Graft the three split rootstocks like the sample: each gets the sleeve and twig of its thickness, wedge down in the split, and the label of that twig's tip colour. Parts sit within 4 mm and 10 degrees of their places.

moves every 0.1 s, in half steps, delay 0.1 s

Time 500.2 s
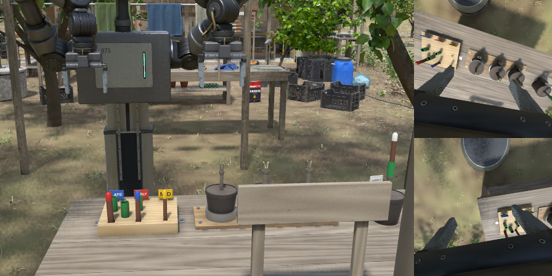C515 R403565618500600500599500513110e346465630 L513554585500600500599500513110e530478646

hold
R500496500 L500496500
R500486500e500486500 L500486500e500486500
R500470500e500470500 L500470500e500470500
R500456500e500456500 L498456501e500456500
R499446503e498452504 L499446503e498450501
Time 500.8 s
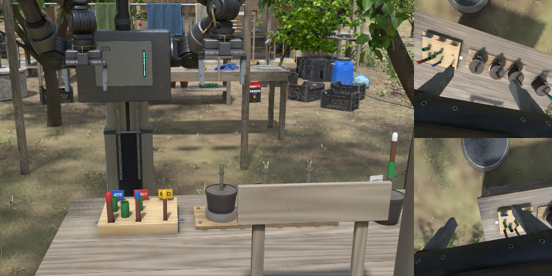C515 R403560618500600500599500513110e346460630 L513550585500600500599500513110e530473646

R499442503e496450505 L499442503e497448502
R500448500e498452504 L500448500e498452501
R500456500e500456500 L500456500e500456500
R500458500e502456499 L502458499e500456500
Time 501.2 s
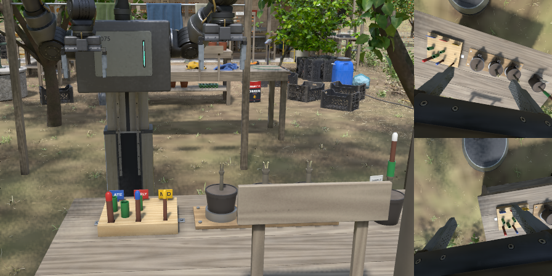C515 R403550618500600500599500513110e346450631 L513539586500600500599500513110e529464647

R500458500e502456499 L500458500e500456500
R500454500e500456500 L500454500e500456500
R500458500e502458499 L498456501e500458500
R500456500e500456500 L500456500e500456500
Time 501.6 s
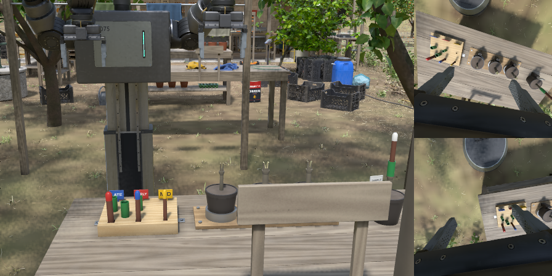C515 R403541618500600500599500513110e346441631 L513531586500600500599500513110e529455647

R500458500e502456499 L500456500e500456500
R500460500e501458497 L500460500e502458499
R500470500e504462492 L500470500e506464498
Re503478493 L500486500e505478497
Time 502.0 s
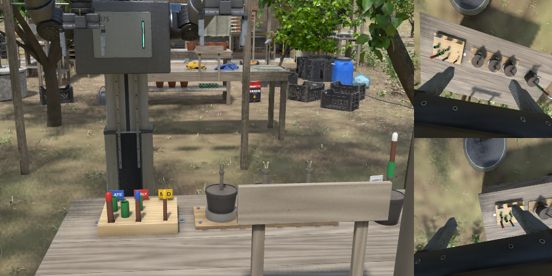C515 R403533618500600500599500513110e346435631 L513523586500600500599500513110e529448647

R500496500 L500496500
hold
hold
hold
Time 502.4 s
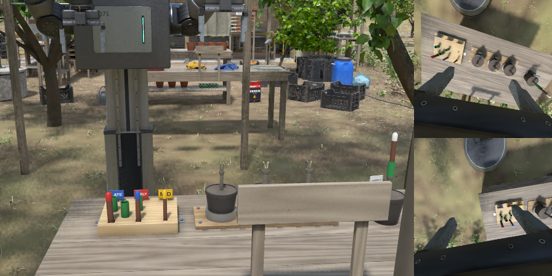C515 R403532618500600500599500513110e346432630 L513521585500600500599500513110e530445646

hold
B501500497
B506500485
B513500467
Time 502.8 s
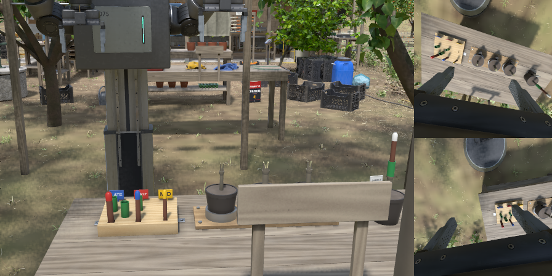C515 R403531618500600500599500512110e345432630 L512521585500600500599500512110e529445644

L495502493 B519499451
R492504491 L490502490 B523499441
L489502491 B524499438
B522499444
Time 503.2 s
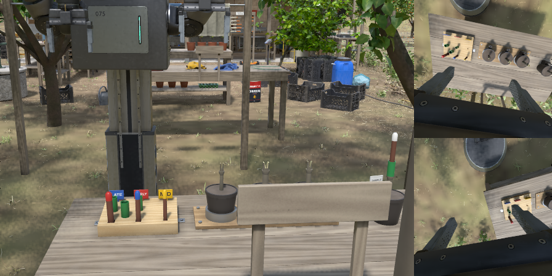C515 R391531614500600500600500499110e336432633 L496521567500600500600500500110e520445625

B517499455
L507494510 B510500474
R508494509
L513496508
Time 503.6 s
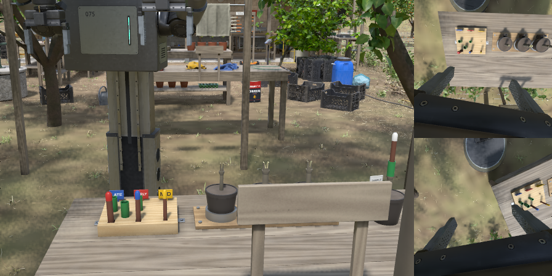C515 R377532610500600500599500486110e326432638 L473521549500600500599500486110e507445604

hold
hold
L495502496
hold
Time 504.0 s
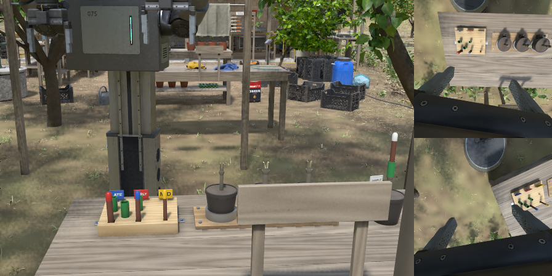C515 R379531611500600500599500486110e327432638 L476521551500600500599500486110e508445605

hold
hold
hold
hold
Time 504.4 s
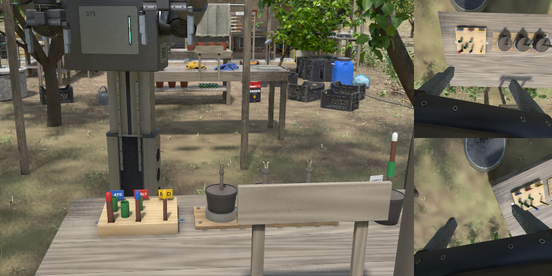C515 R378532611500600500599500486110e327432638 L475521550500600500599500486110e508445604

hold
L488522501500508500460
L478546503500518500460
L470574506500528500460
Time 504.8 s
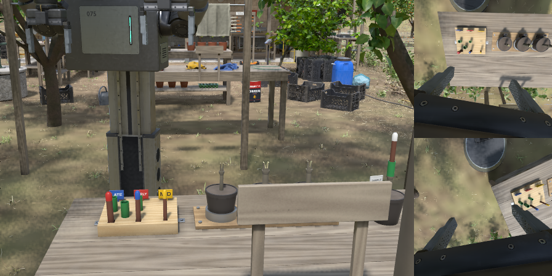C515 R378531611500600500599500486110e327432637 L475522550500600500599500485110e508446604

L465590505500534500500
L458602507500538500460e498558458
L456604506500540500460
L456604506500540500500
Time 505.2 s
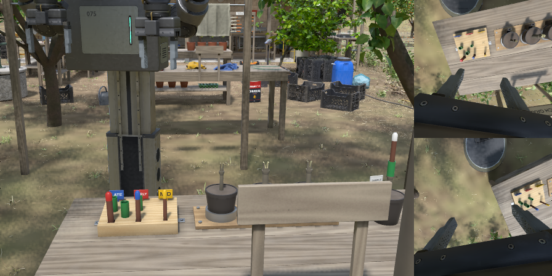C515 R378531611500600500599500486110e327432638 L467542552501600500592500460070e507458595

L454604507498540501500e487570456
L455604509499540503500
L457604508501540502500
L457606508500540500500
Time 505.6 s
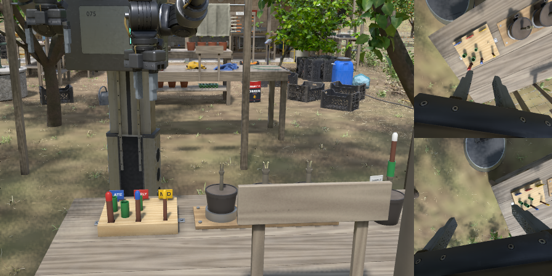C515 R378531611500600500599500486110e327432637 L458563553500600500577500436040e503471587

L457606508498540501500
L454604507498540501500
L457604508500540500500e459582472
L457606508500538500500e453578477
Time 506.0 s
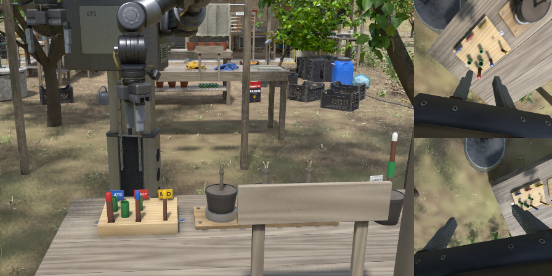C515 R378531611500600500599500486110e327432637 L449584554500600500556500417040e494486580

L457606508498538501500e449576482
L456604506498540501500e445572487
L457604508500540500500e452586489
Re500500500 L458604507500540500500e453590496
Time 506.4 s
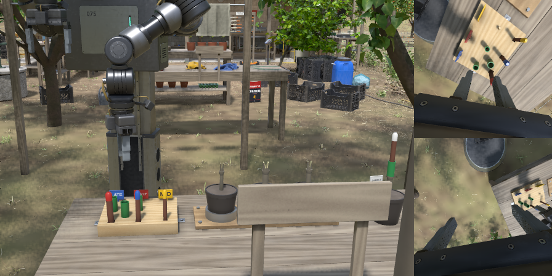C515 R378531611500600500599500486110e327432638 L441606556500600500532500405040e484501577

L461602507498538501500e457592501
L472584505498528501500e466578504
L481564504498518501500e477560506
L491536501
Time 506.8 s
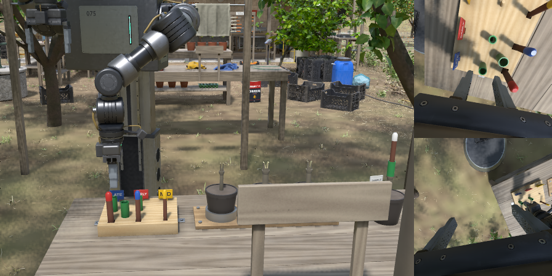C515 R378531611500600500599500486110e327432637 L434623557500600500511500401040e477515578

hold
hold
hold
hold
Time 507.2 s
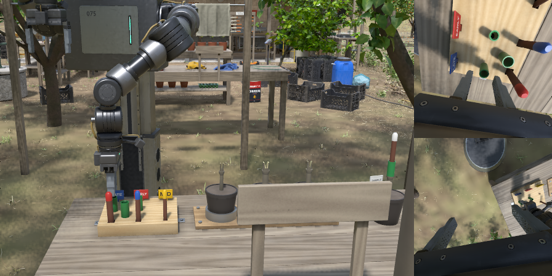C515 R378531611500600500599500486110e327432637 L433628557500600500507500400040e476519578

L503520498
L505542497
L503552498
L499542498
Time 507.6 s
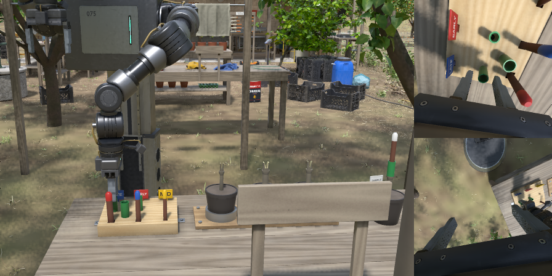C515 R378531611500600500599500486110e327432637 L434634557500600500507500400040e474524579

L498524501
hold
L500500500
L500500500500500500478
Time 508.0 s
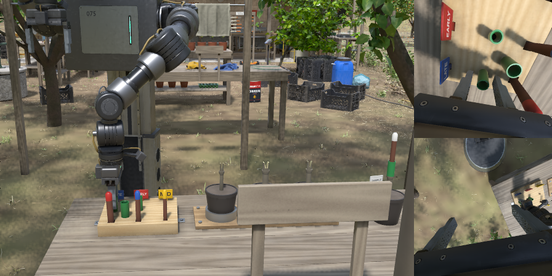C515 R378531611500600500599500486110e327432637 L433637557500600500507500400040e474527580

hold
hold
hold
L500498500500500500496
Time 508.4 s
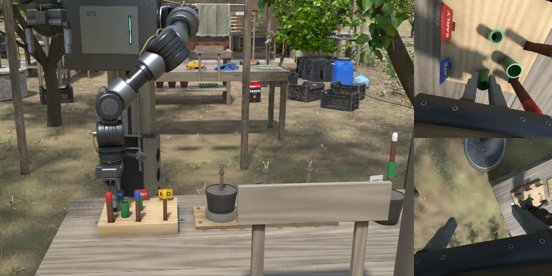C515 R378531611500600500599500486110e327432637 L433637557500600500507500400020e473527580

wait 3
L500476500
L502448499
L504416499
L512400504e533422487
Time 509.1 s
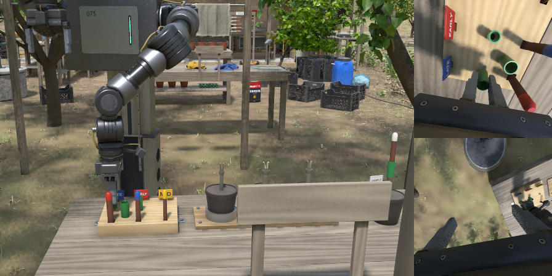C515 R378532611500600500599500486110e327432637 L433631556500600500507500400020e477520578

L531394503e546414490
Re498500501 L550398502e561416497
L571416505e575428504
L591434506
